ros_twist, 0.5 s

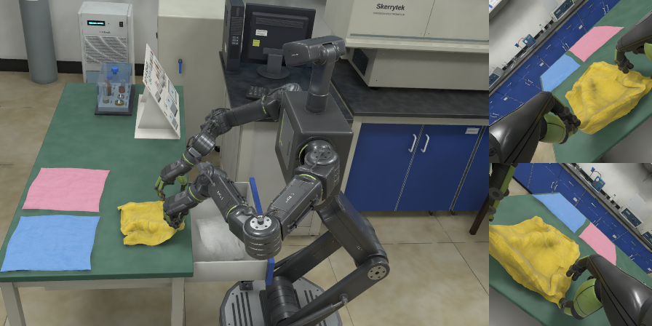R 461 -40 846, -1 1 -100, 100 9 -1, 43, tips 15 20 124, 24 78 126, 6 77 125, -10 40 65, -22 39 59. L 451 155 885, 1 -1 -100, -99 12 -1, 0, tips 14 -42 124, 26 -46 124, 7 -47 126, -10 -43 56, -22 -42 51. Base. Camera 479 1369 1918, -15 -82 -55, -99 12 9

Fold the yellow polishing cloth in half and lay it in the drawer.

right_twist: {linear: {x: 0.001, y: 0.002, z: -0.024}, angular: {x: 0.00, y: -0.01, z: -0.04}}
right_gripper: {position: 0.015}
right_thumb: {thumb_x: 0.003, thumb_y: 0.033, thumb_z: -0.007}
right_index: {index_x: -0.002, index_y: -0.018, index_z: -0.004}
right_middle: {middle_x: 0.000, middle_y: -0.016, middle_z: -0.005}
right_ring: {ring_x: 0.000, ring_y: 0.001, ring_z: -0.004}
right_little: {little_x: 0.002, little_y: 0.000, little_z: -0.005}
left_twist: {linear: {x: 0.000, y: 0.000, z: 0.000}, angular: {x: 0.00, y: 0.00, z: 0.00}}
left_gripper: {position: 0.000}
left_thumb: {thumb_x: 0.000, thumb_y: 0.000, thumb_z: 0.000}
left_index: {index_x: 0.000, index_y: 0.000, index_z: 0.000}
left_middle: {middle_x: 0.000, middle_y: 0.000, middle_z: 0.000}
left_ring: {ring_x: 0.000, ring_y: 0.000, ring_z: 0.000}
left_little: {little_x: 0.000, little_y: 0.000, little_z: 0.000}
cmd_vel: {linear: {x: 0.000, y: 0.000}, angular: {z: 0.000}}
